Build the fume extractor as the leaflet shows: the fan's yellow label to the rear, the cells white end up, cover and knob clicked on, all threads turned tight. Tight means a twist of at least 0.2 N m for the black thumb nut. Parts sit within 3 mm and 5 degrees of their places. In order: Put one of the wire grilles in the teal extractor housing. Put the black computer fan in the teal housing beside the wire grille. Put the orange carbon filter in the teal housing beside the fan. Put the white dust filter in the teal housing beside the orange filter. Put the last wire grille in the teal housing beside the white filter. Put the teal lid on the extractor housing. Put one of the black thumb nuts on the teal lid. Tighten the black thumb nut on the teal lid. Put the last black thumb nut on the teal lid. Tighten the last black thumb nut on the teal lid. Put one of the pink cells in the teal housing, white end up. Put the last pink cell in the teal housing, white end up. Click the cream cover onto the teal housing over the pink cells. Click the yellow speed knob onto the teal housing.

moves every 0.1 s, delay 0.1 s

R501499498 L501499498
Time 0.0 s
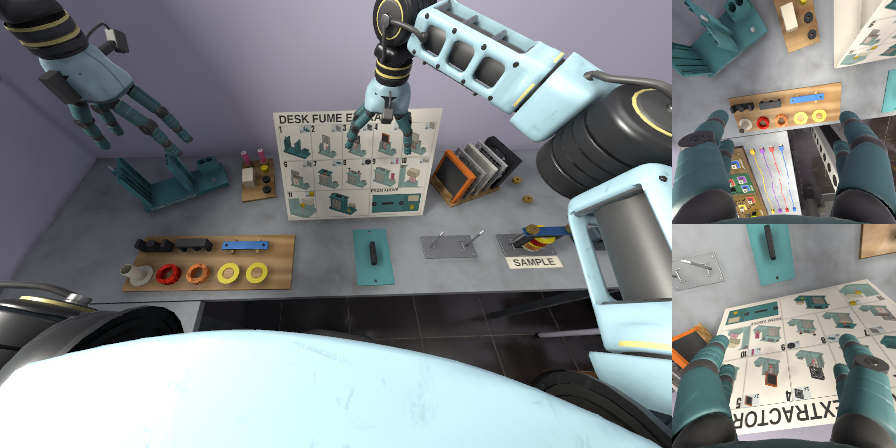C560 R524587356500600500401500514111t519434631i519566631m481566631r481434631e573541296 L416566332500600500599500486112t519566631i519434631m481434631r481566631e382522264 E508560

R501497498 L501496498
R501490498e498491500 L501489498e501489501
R501481499e498482500 L501480499e501480501
R501473499e498474500 L501473499e501473501
R501471498e498473500 L501472498e501471501
R501475498e499475501 L501475498e500473501
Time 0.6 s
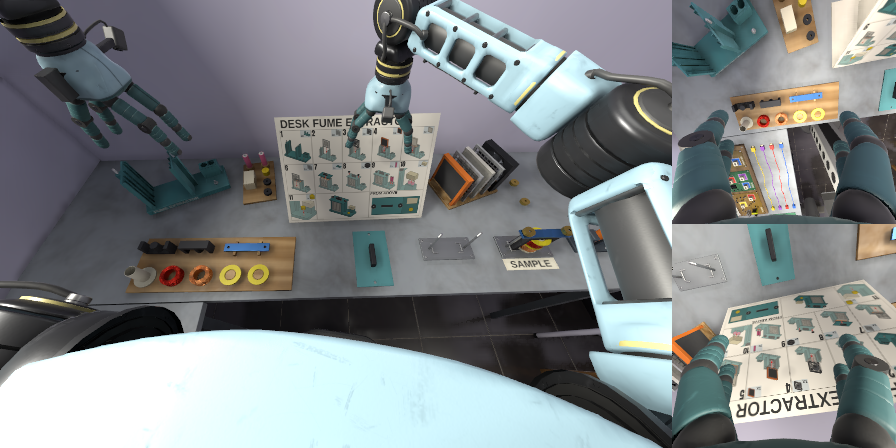C560 R524586356500600500401500514111t519434631i519566631m481566631r481434631e573541296 L416565332500600500599500486112t519566631i519434631m481434631r481566631e383522263 E508560

R501483498e498482501 L501483498
hold
hold
hold
hold
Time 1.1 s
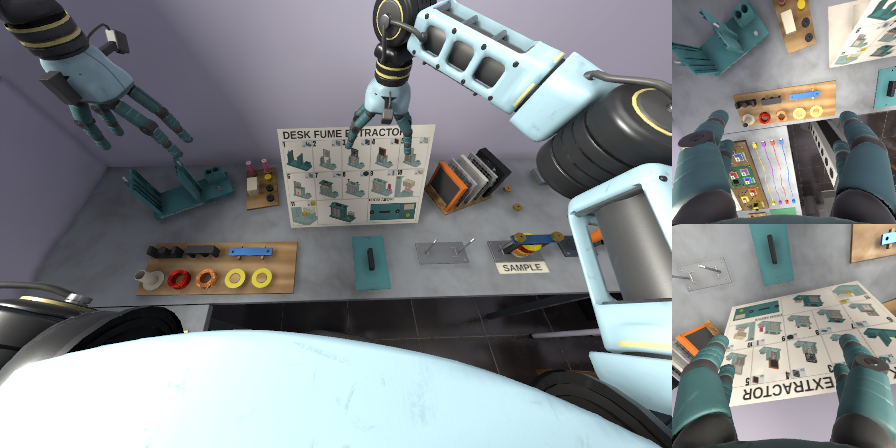C560 R524587356500600500401500514111t519434631i519566631m481566631r481434631e573541296 L416566332500600500599500486112t519566631i519434631m481434631r481566631e382522264 E508560

hold
B501500502
B507500513
B516499531
B524499548
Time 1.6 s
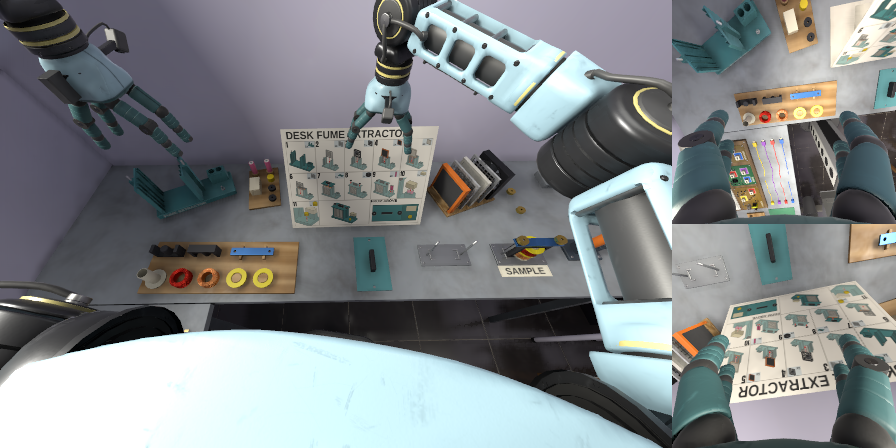C559 R524586356500600500401500514111t519434631i519566631m481566631r481434631e573541297 L416566332500600500599500486112t519566631i519434631m481434631r481566631e382522264 E508560

B529499558
B531500561
B530500557
L500498496 B524500547
B515499531
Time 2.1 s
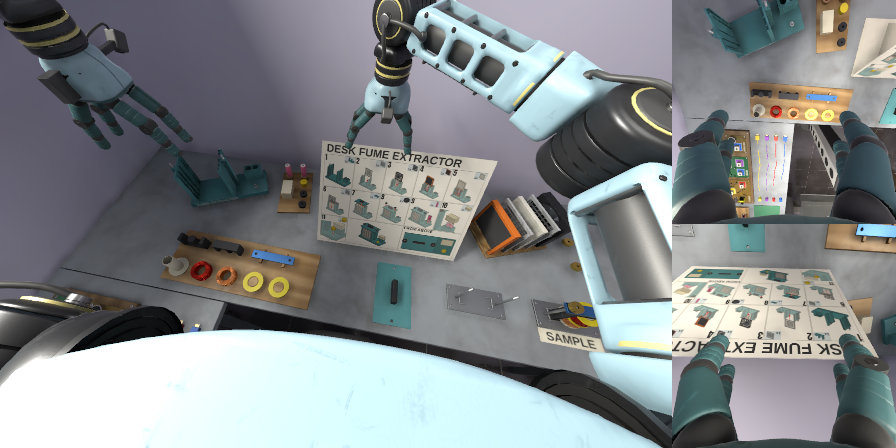C560 R524587355500600499401500514111t519434631i519566631m481566631r481434631e574541293 L416566331500600500599500486112t519566631i519434631m481434631r481566631e383522263 E508560

B506500513
hold
hold
hold
hold
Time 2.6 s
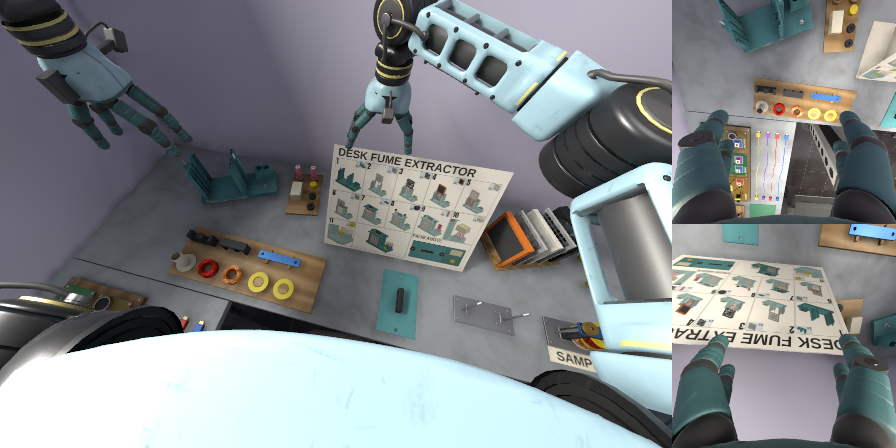C559 R524586355500600500401500514111t519434631i519566631m481566631r481434631e573541297 L417566331500600500599500486112t519566631i519434631m481434631r481566631e382522264 E508560

R500501501
hold
hold
hold
hold
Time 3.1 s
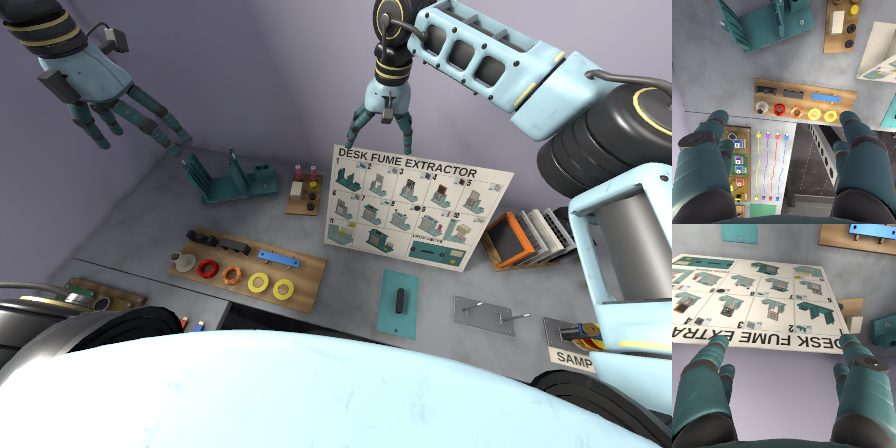C560 R524586355500600500401500514111t519434631i519566631m481566631r481434631e573541296 L416566332500600500599500486112t519566631i519434631m481434631r481566631e382522263 E508560

hold
R501498499t500501500i500499500m500499500r500501500
R503489497t500512500i500488500m500488500r500512500
R507479494
R517476487t500511500i500489500m500489500r500511500
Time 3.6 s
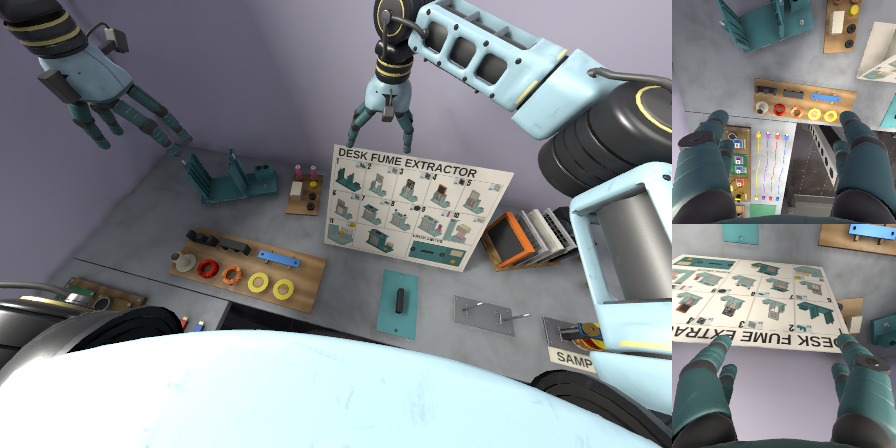C560 R525585355500600500401500514103t519440632i519560632m481560632r481440632e573540296 L416566332500600500599500486112t519566631i519434631m481434631r481566631e382522263 E508560

R528479480t500510499i500490499m500490499r500510499
R542491471500499500500t500511500i500489500m500489500r500510500
R554504464t500511500i500489500m500489500r500511500
R562516459499498500500t500512500i500489500m500489500r500511500
R566523457499497500500t500512500i500489500m500489500r500511500
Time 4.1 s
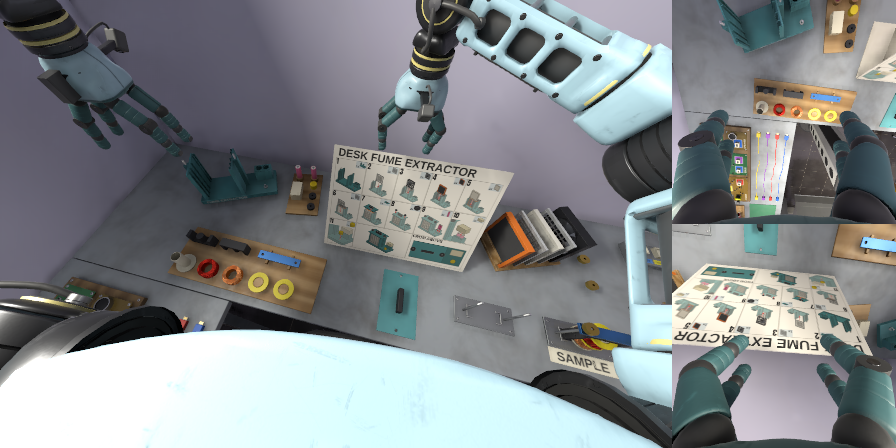C560 R539580346500600501401500513071t519457631i519545631m481545631r481455631e588538291 L417566332500600500599500486112t519566631i519434631m481434631r481566631e383522264 E508560

R567526457499497500500t500512500i500489500m500489500r500511500
R568527458499497500500t500512500i500489500m500489500r500511500
R569526460499497500500t500512500i500488500m500488500r500512500
R570527462499496500500t500512500i500488500m500488500r500512500
R571527464499496499500t500506500i500487500m500487500r500513500
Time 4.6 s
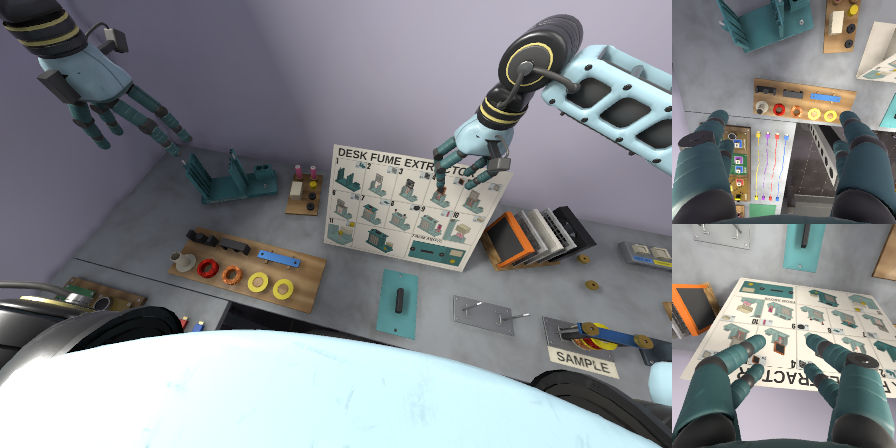C560 R566590330499600501400499509037t519475631i519529632m481529632r481471632e613545273 L416566332500600500599500486112t519566631i519434631m481434631r481566631e382522264 E508560

R572527466499495499500t500506500i500494500m500492500r500508500
R572527469499495499500i500494500m500494500r500506500
R573527472499495500500t500505499i500493498m500494498r500506498
R574527476499495500500t500513495i500480492m500481492r500519492
R576526480499494499500t500501500i500498500m500498500r500502500
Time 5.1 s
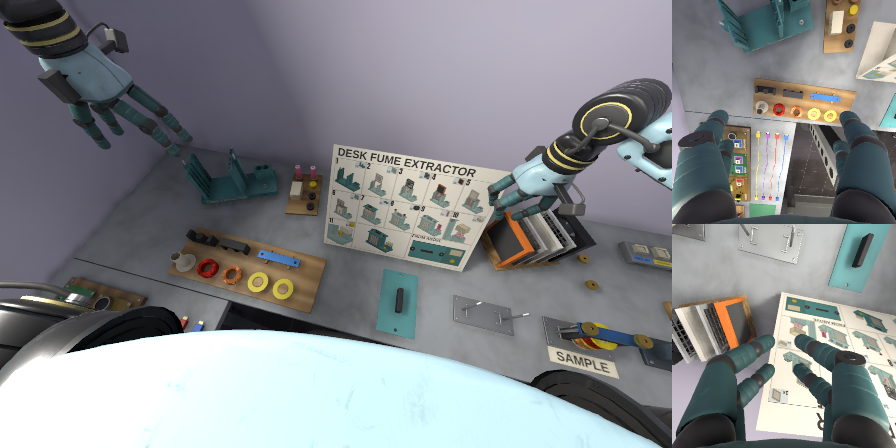C559 R595602318499600500400499502017t519484631i519517631m481517631r481483631e625550250 L416566332500600500599500486112t519566631i519434631m481434631r481566631e382522264 E508560

R577526485500494499500t500497501
R577526490500494499500
R577526497500494499500
R576526504500495499500
R571524511501495499500e498504519
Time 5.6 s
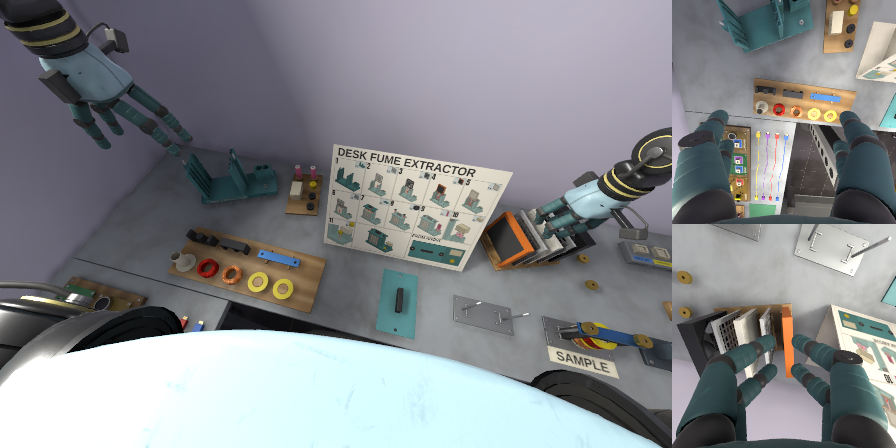C559 R626613314499600500400499494016t519484631i519516631m481516631r481484631e628551238 L416566332500600500599500486112t519566631i519434631m481434631r481566631e382522264 E508560

R563522515501496498500m500501500e495505526
R549517516501497498500e494504528
R534512514e494504526
R519506509
hold
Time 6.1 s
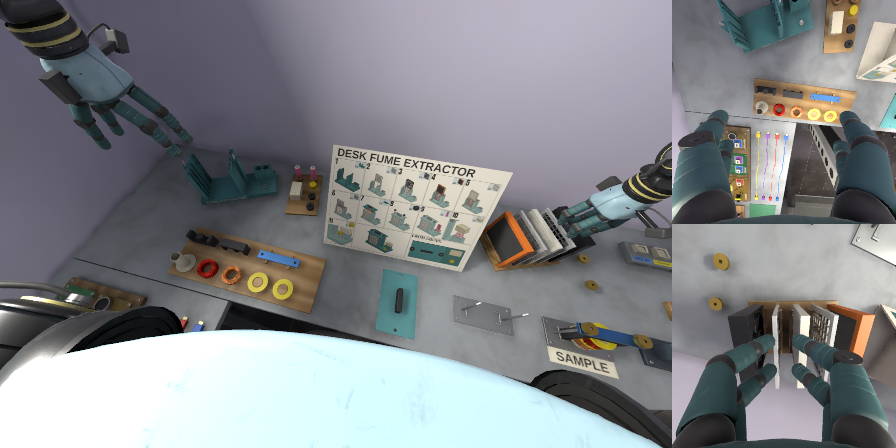C560 R648621319499600500401499489016t519483631i519516631m481517631r481484631e626553246 L416566332500600500599500486112t519566631i519434631m481434631r481566631e382522264 E508560

hold
R500499500
hold
hold
R500509501
R500517502
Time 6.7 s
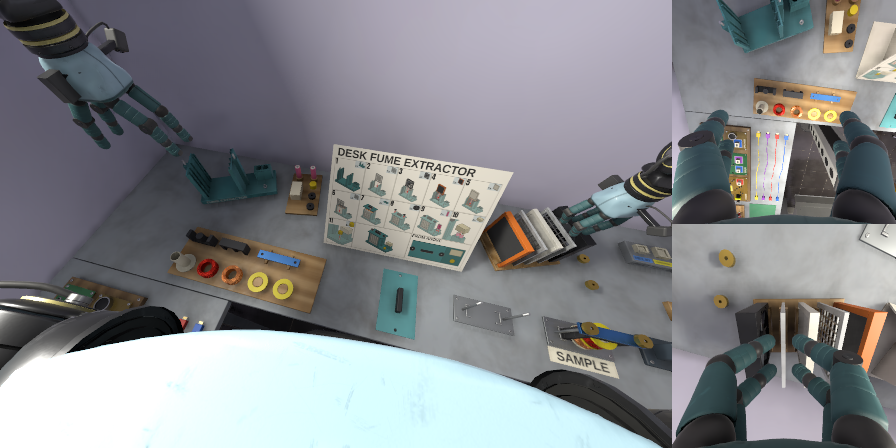C559 R649621320500600500401500489016t519483631i519516631m481517631r481484631e625553248 L416566332500600500599500486112t519566631i519434631m481434631r481566631e382522264 E508560

R500522501
R500521500t500505500i500495500m500495500r500505500
R499514499
Rt500505500i500495500m500495500r500505500
Rt500505500i500494500m500495500r500506500
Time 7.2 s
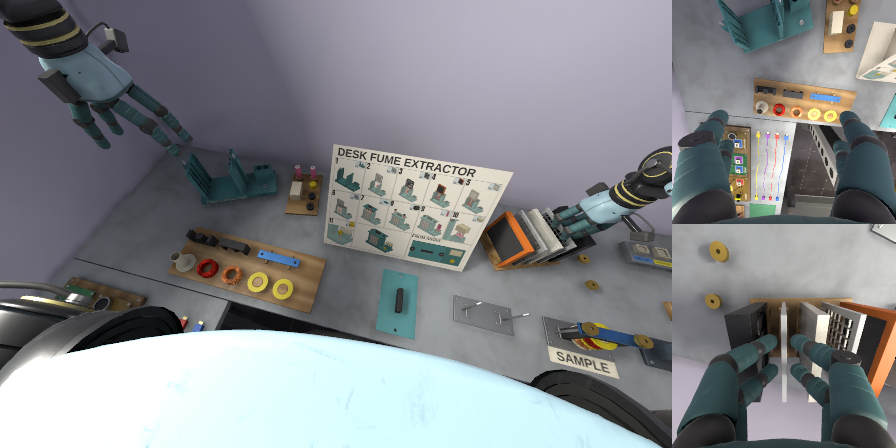C559 R650628321500600500401500489010t519487631i519514631m481514631r481487631e624556250 L416566332500600500599500486112t519566631i519434631m481434631r481566631e382522264 E508560

Rt500505500i500495500m500495500r500505500
Rt500505500i500494500m500495500r500506500
Rt500503499i500495498m500496498r500504498
Rt500508496i500486493m500487493r500513493
Rt500513492i500478487m500478488r500521488
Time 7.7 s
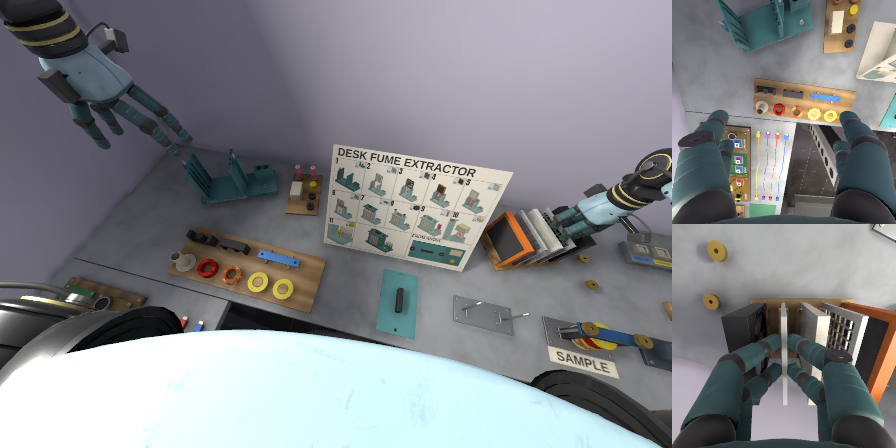C559 R650629321500600500401500489002t519491632i519510632m481510632r481491632e625556250 L416566332500600500599500486112t519566631i519434631m481434631r481566631e382522264 E508560

Rt500515492i500476486m500476487r500524487
Rm500477487r500523487
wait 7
R499498498
hold
hold
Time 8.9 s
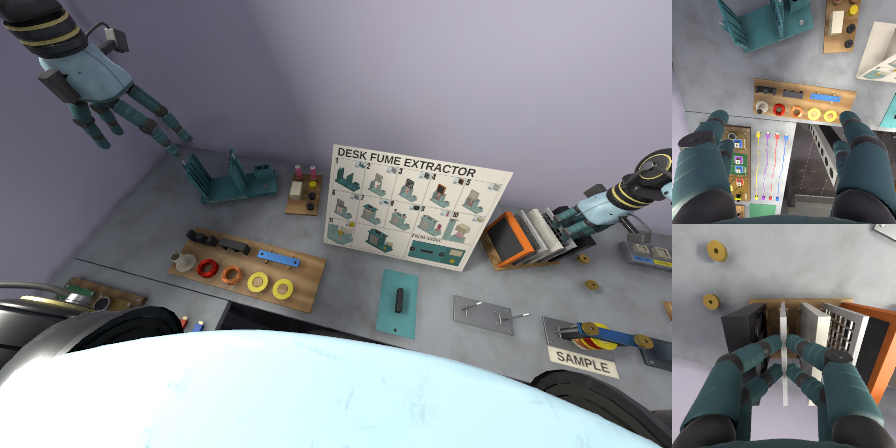C559 R649629321500600500401500489000t519492630i519508631m481508631r481492631e624556250 L416566332500600500599500486112t519566631i519434631m481434631r481566631e382522264 E508560

hold
R499488499
R500475499500501499500
R499457499
R497444498
R492433497
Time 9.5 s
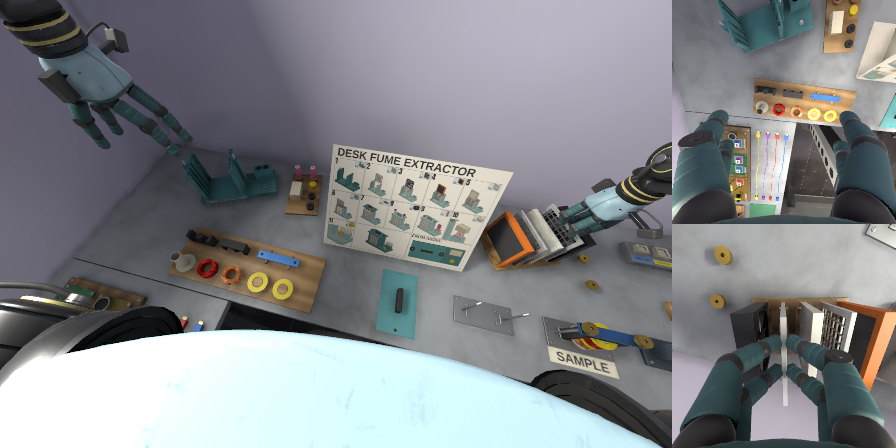C560 R649622321501600500401501490000t519492630i519508631m481508631r481492631e625554249 L416566332500600500599500486112t519566631i519434631m481434631r481566631e382522264 E508560

R487428496
R480426494
R473427492
R466429490
R460432489
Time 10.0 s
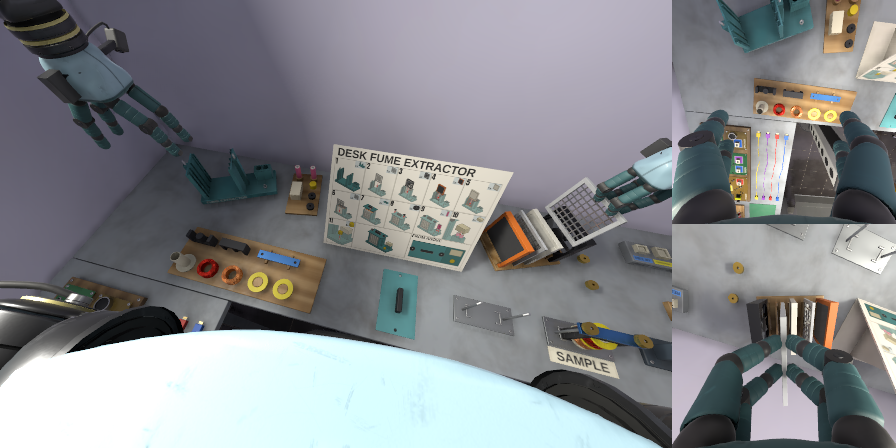C559 R644594320501600501401501490000t519492630i519508631m481508631r481492631e626548245 L416566332500600500599500486112t519566631i519434631m481434631r481566631e382522264 E508560

R455435489
R453438488e498485504
R454443488e497482506
R458450489499499501500e496476504
R467461491e495474504
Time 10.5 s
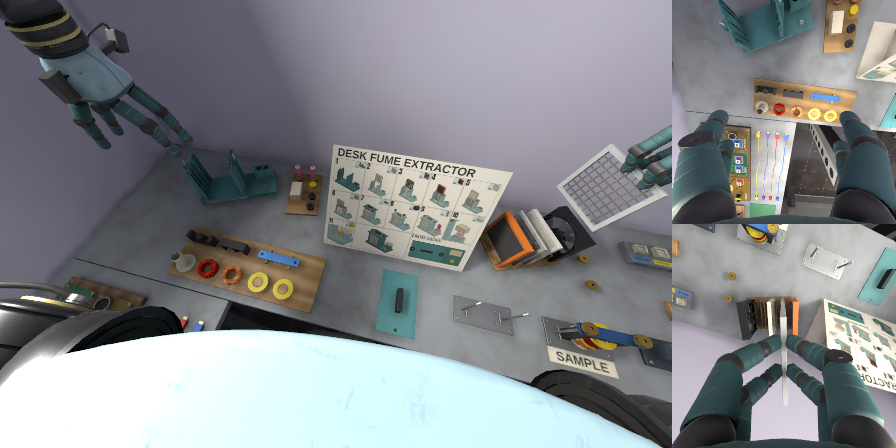C559 R627568316501600501401502490000t519492630i519508631m481508631r481492631e626543244 L416566332500600500599500486112t519566631i519434631m481434631r481566631e382522264 E508560

R476471493e496478500
R486483495499500501500e497485501
hold
hold
hold
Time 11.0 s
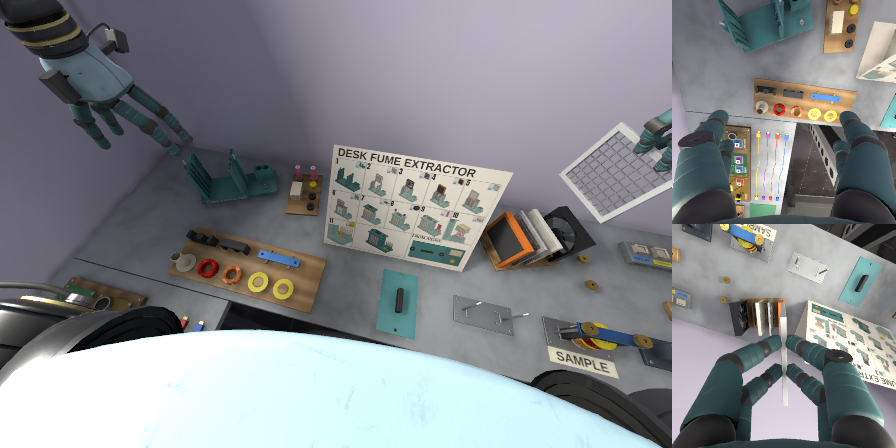C559 R617557313501600500401501489000t519492630i519508631m481508631r481492631e625535245 L416566332500600500599500486112t519566631i519434631m481434631r481566631e382522264 E508560

hold
hold
B500500503
B500499511
B500498524
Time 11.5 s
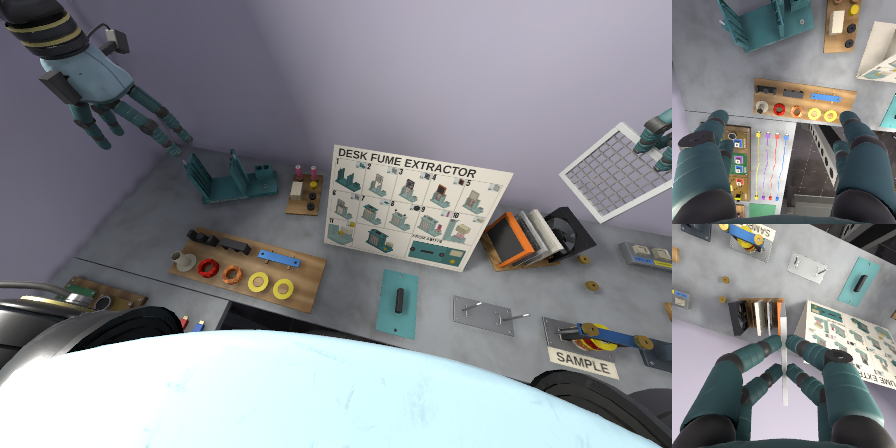C559 R617557313500600500401500489000t519492630i519508631m481508631r481492631e625535244 L416566332500600500599500486112t519566631i519434631m481434631r481566631e382522265 E508560

B500497536
B499496547
B499495557
B500494565
B500494571
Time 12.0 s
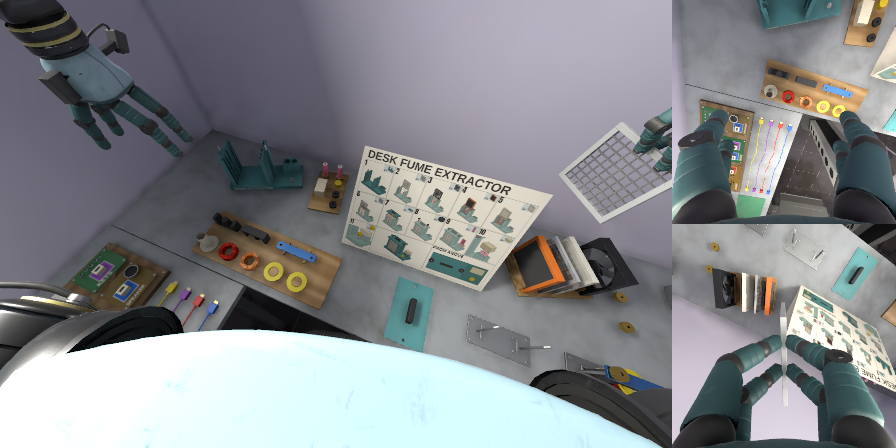C559 R617557313500600500401500489000t519492630i519508631m481508631r481492631e625535241 L416566332500600500599500486112t519566631i519434631m481434631r481566631e383522267 E508560

B500494574
B500493576
B499493576
B499494574
B500494569
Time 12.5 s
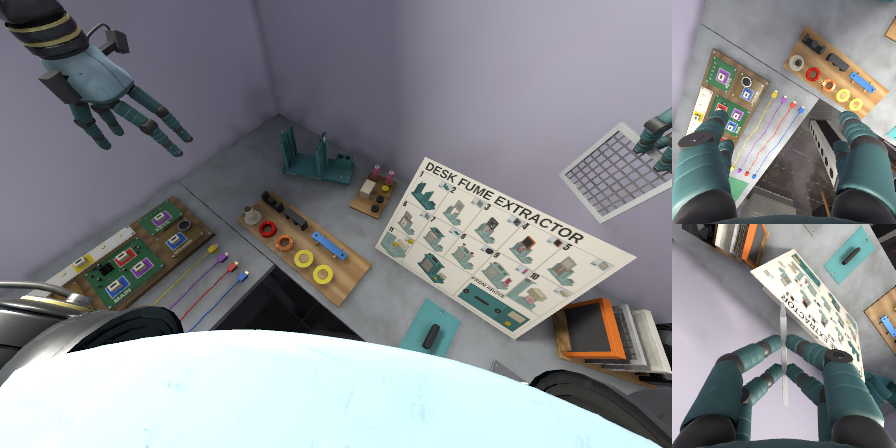C560 R617557313500600500401500489000t519492630i519508631m481508631r481492631e625535244 L416566332500600500599500486112t519566631i519434631m481434631r481566631e382522264 E508560

B500494563
B500495554
B500497544
R500499498 B500498533
B499498521
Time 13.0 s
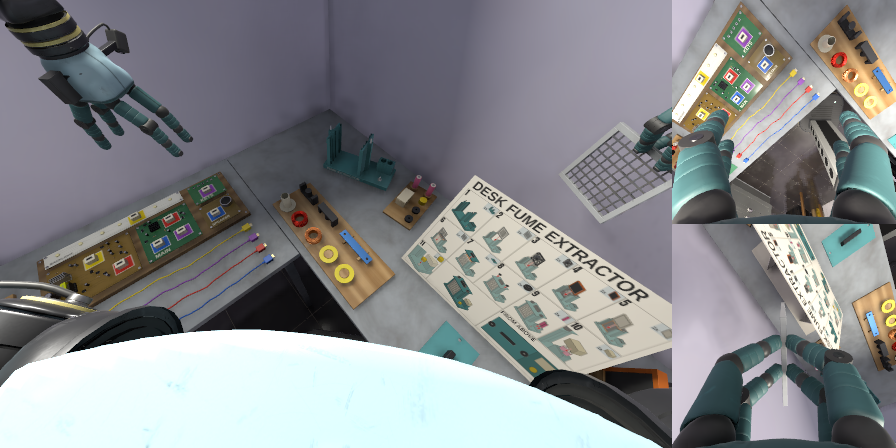C559 R617557313500600500401500489000t519492630i519508631m481508631r481492631e625535243 L416566332500600500599500486112t519566631i519434631m481434631r481566631e382522265 E508560

B500499509
B501501508
B504502516
B506503530
B509504542
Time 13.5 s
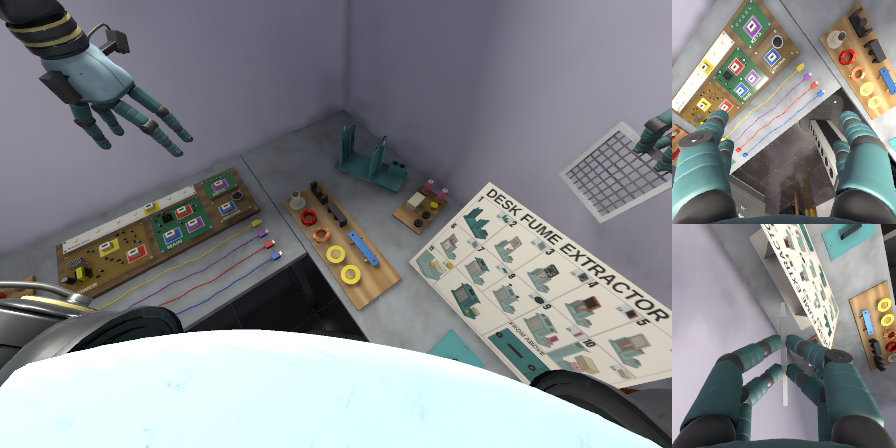C559 R617557313500600500401500489000t519492630i519508631m481508631r481492631e625535244 L416566332500600500599500486112t519566631i519434631m481434631r481566631e382522266 E508560

B511505552
B513506561
B514508568
B515508573
B515508576
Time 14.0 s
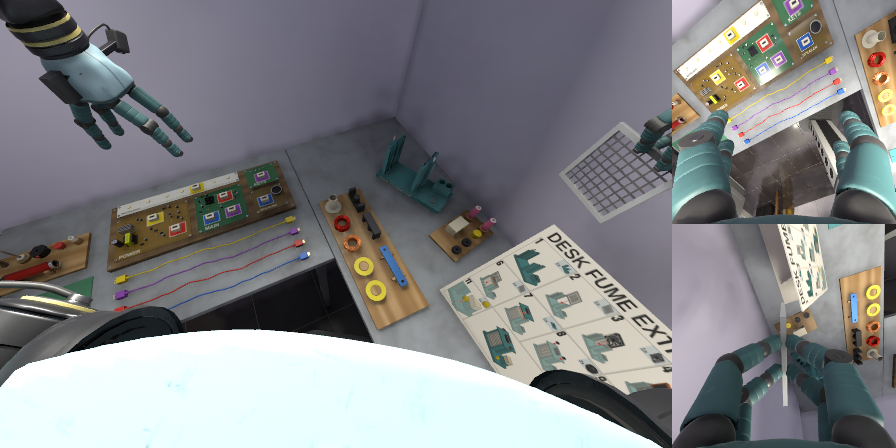C559 R617557313500600500401500489000t519492630i519508631m481508631r481492631e625535240 L416566332500600500599500486112t519566631i519434631m481434631r481566631e383522266 E508560

B515509577
B515509575
B515508571
B514507566
B512506559
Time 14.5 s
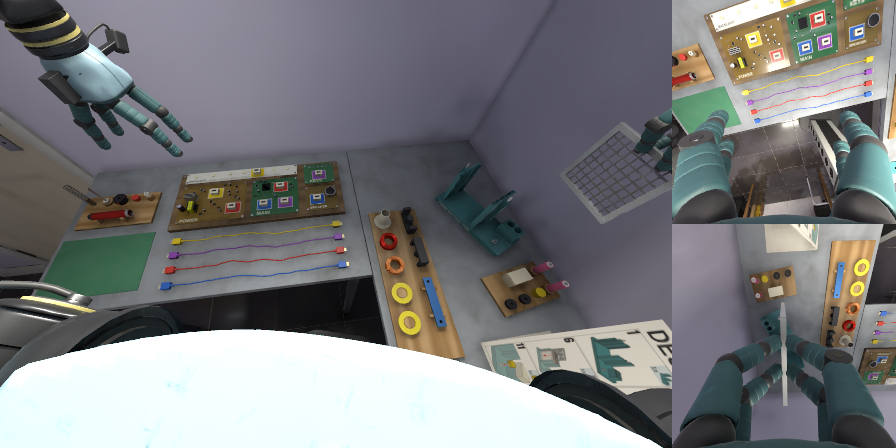C560 R617557313500600500401500489000t519492630i519508631m481508631r481492631e625535244 L416566332500600500599500486112t519566631i519434631m481434631r481566631e382522264 E508560

B510505549
B508504538
B505503527
B502501515
hold
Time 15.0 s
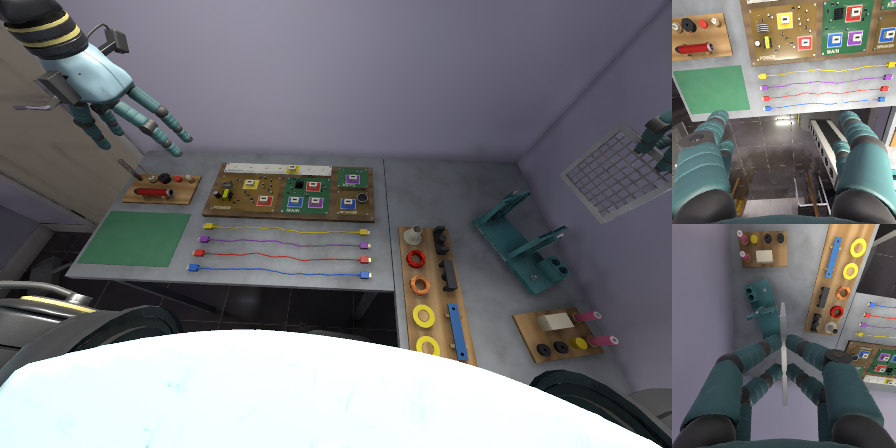C560 R617557313501600500401500489000t519492630i519508631m481508631r481492631e625535244 L416566332500600500599500486112t519566631i519434631m481434631r481566631e382522263 E508560

hold
hold
hold
hold
hold
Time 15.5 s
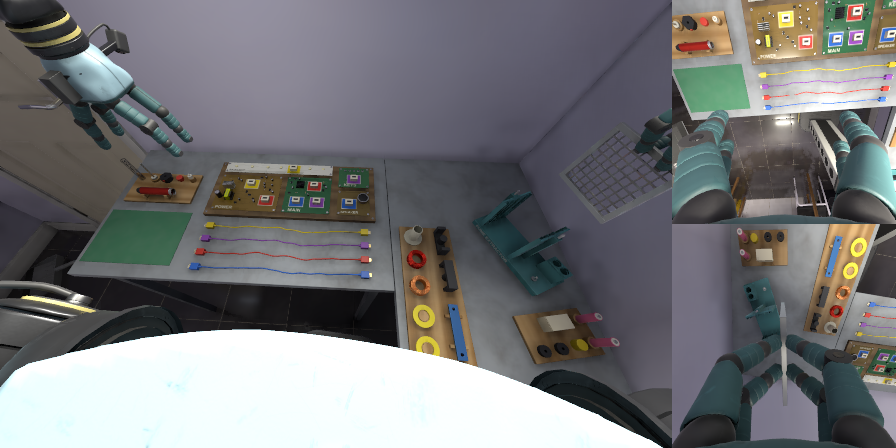C559 R617557313500600500401500489000t519492630i519508631m481508631r481492631e625535245 L416566332500600500599500486112t519566631i519434631m481434631r481566631e382522264 E508560

hold
hold
hold
hold
hold
R506505504500499500500
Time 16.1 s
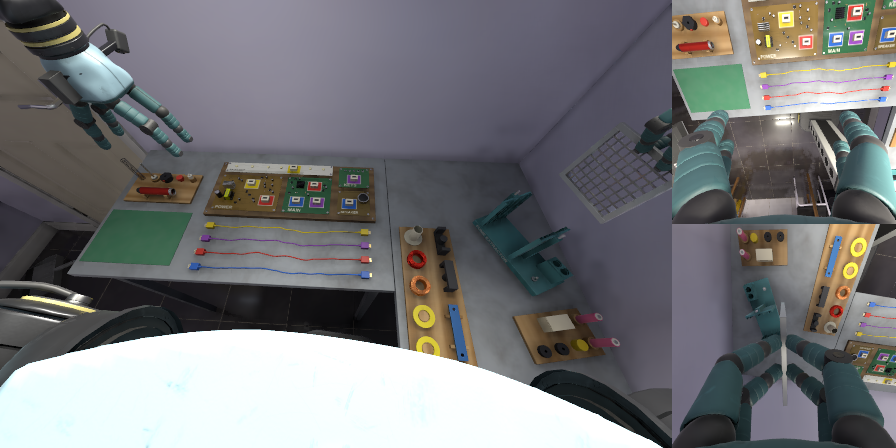C559 R617557313500600500401500489000t519492630i519508631m481508631r481492631e625535245 L416566332500600500599500486112t519566631i519434631m481434631r481566631e382522264 E508560

R515511509500497500500
R526519517500494501500
R535526523501491501500
R542533528501488501500
R546539530501486500500
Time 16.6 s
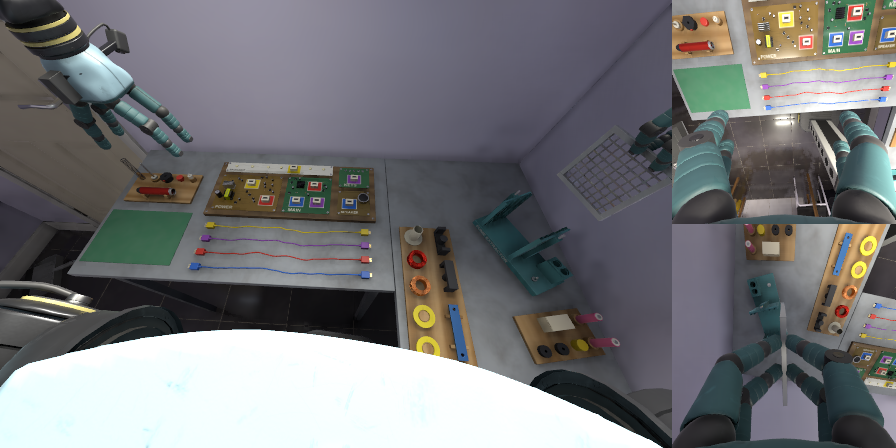C559 R624562318499600499401499484000t519492630i519508631m481508631r481492631e624536247 L416566332500600500599500486112t519566631i519434631m481434631r481566631e382522264 E508560

R544546529501487500500
R539551526502489499500
R530553519502492499500
R521550512
R512541506501497499500
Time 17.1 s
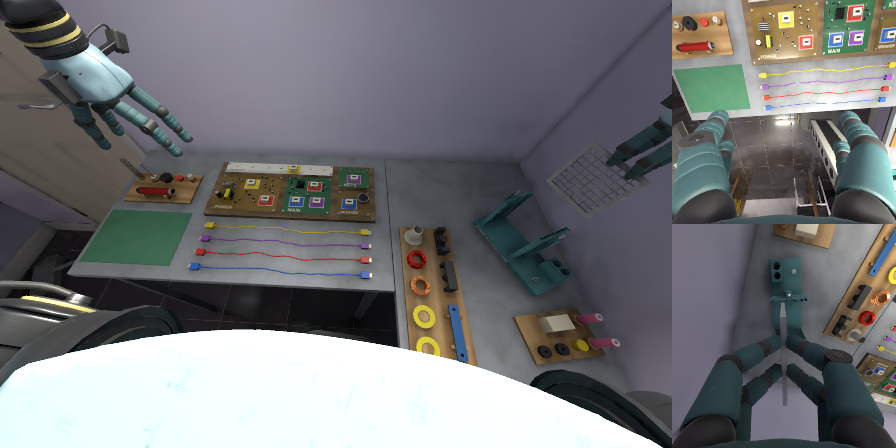C560 R640581330498600500405498468000t519492630i519508631m481508631r481492631e622539257 L416566332500600500599500486112t519566631i519434631m481434631r481566631e382522264 E508560

R506531503
R502518501
hold
Rt500513494i500477486
R499500498
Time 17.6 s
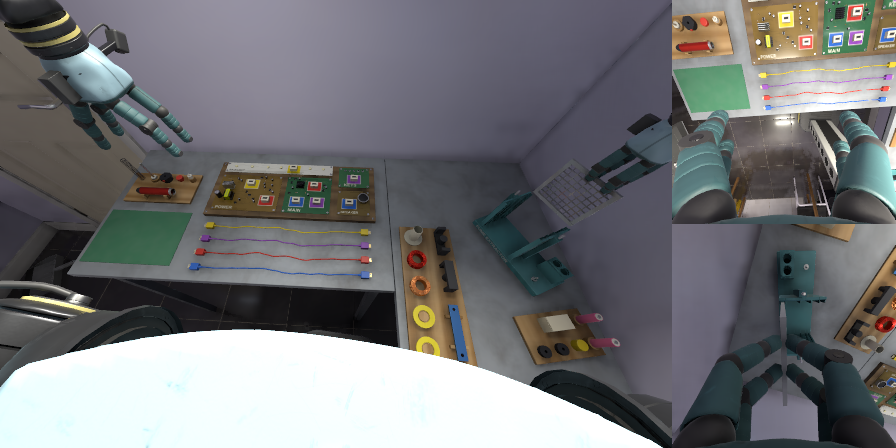C560 R644593332498600500406498465000t519492630i519508631m481508631r481492631e621543258 L416566332500600500599500486112t519566631i519434631m481434631r481566631e382522264 E508560

hold
hold
hold
R500500499
R500501499
R500503499501501500500
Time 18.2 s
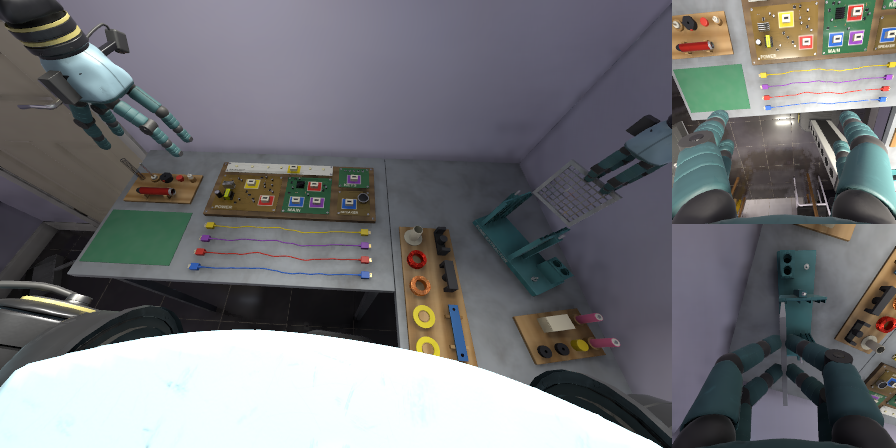C559 R644593332499600500406499465000t519492630i519508631m481508631r481492631e621543258 L416566332500600500599500486112t519566631i519434631m481434631r481566631e382522264 E508560

R499504499
R499505498
R499505498
R500506498
R500506499
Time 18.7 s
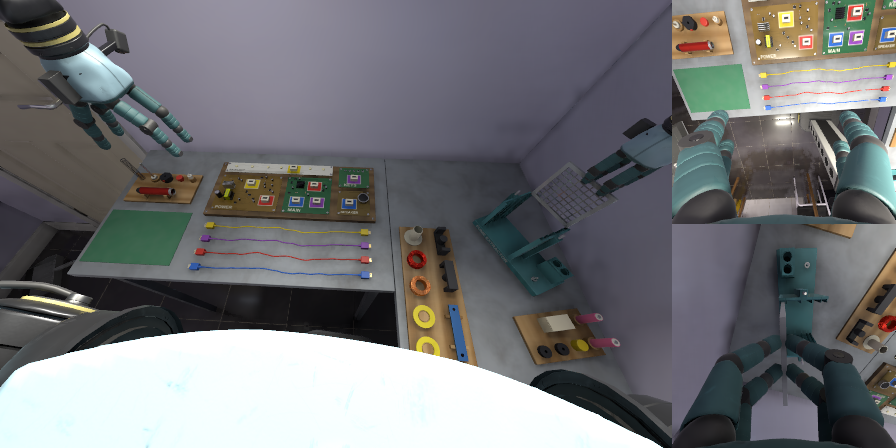C559 R644595332499600501406499466000t519492630i519508631m481508631r481492631e622544257 L416566332500600500599500486112t519566631i519434631m481434631r481566631e382522264 E508560

R500506499
R499505499
R499505499
R499505499
R499505499
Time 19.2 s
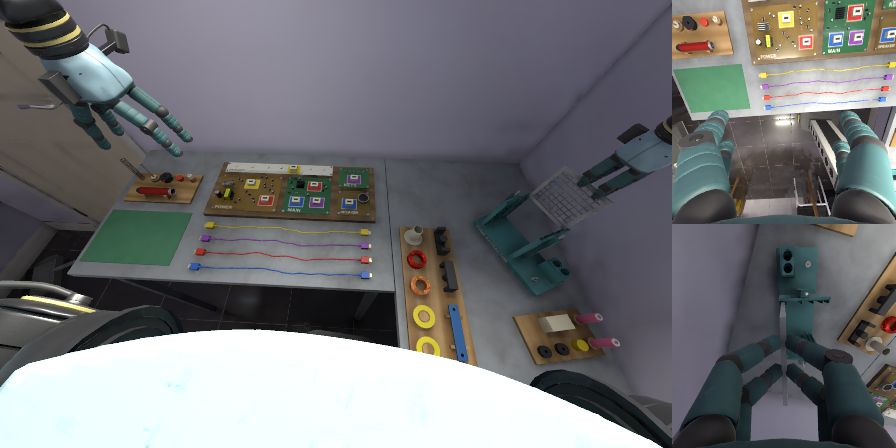C560 R644598332498600501406499466000t519492630i519508631m481508631r481492631e622544257 L416566332500600500599500486112t519566631i519434631m481434631r481566631e382522264 E508560

hold
hold
hold
R500499498
hold
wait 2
